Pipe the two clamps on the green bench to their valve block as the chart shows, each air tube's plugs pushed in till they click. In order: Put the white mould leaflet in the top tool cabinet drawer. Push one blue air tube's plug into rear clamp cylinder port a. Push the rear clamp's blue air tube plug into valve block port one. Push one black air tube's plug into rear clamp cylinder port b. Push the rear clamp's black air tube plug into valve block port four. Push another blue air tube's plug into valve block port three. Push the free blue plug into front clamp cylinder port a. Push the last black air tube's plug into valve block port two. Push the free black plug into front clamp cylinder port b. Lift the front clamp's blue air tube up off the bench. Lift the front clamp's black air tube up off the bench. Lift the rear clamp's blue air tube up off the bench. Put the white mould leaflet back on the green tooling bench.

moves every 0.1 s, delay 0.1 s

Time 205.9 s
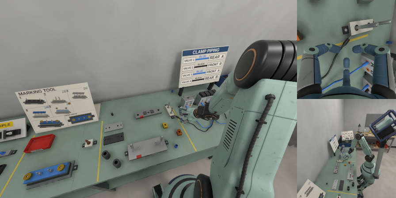C545 R561657361466583544544472585032t500475633i520512633m479512633e566525302 E485545

R493518510501497500500t500503499i497498498m504498498
R496515505t500502501i499499501m501499501
R498512502t500501499i497498498m503498498
R499509500t500499501i501500501m499500501
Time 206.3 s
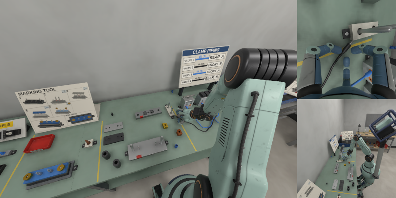C545 R559663364465583544542472586025t500479632i518510632m482510632e567530308 E485545

R500506500t500502498i496498498m504497498
Rt500500501i501501501m499501501
R500502500500500500500
hold
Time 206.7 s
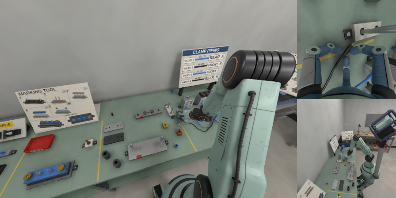C545 R559665364465583544542472587023t500481632i517510632m483510632e567532310 E485545

hold
Rt500504501i496498501m504498501
Rm504497500
Rt500505500m504497500
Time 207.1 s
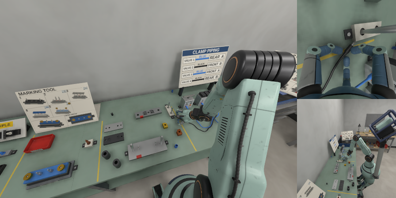C545 R559665364465583543542472587019t500483633i515509633m485509633e567532310 E485545

Rt500504500i495497500m505497500
Rt500504500i495497500
Rt500504501m505497500
Rt500504500i500500499m502498499
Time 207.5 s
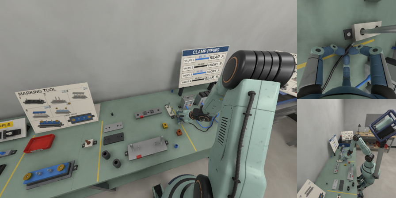C545 R559665364465583544542472587010t500488633i512507633m489507633e567532310 E485545

Rt500500499i498499499m501499499
Rt500503497i493496496m506496496
Rt500503497
hold
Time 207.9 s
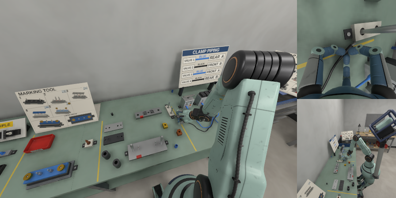C545 R559665364465583544542472586008t500488633i511506632m490506633e567532310 E485545

Rt500504498i494497497m506496496
Rt500505497i494497497m507496495
Rm508496494
R500498500t500506496i494497497m508495494
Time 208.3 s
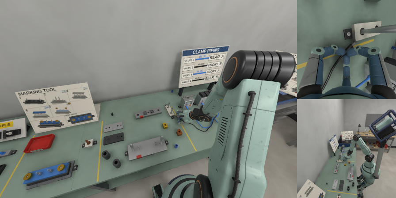C545 R559665364465583544542472586005t500488633i508504630m490506633e567532310 E485545

R500492500m509495493
R500485500t500507496i495497498m509494493
R500479500t500506496i497498499m508494494
R501480500
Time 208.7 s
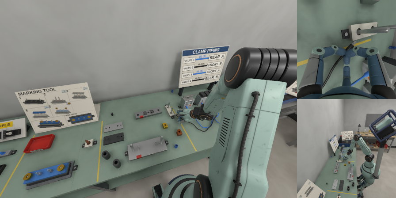C545 R559659364465583544542472586002t500489633i505503629m491506633e566528305 E485545

hold
hold
hold
hold
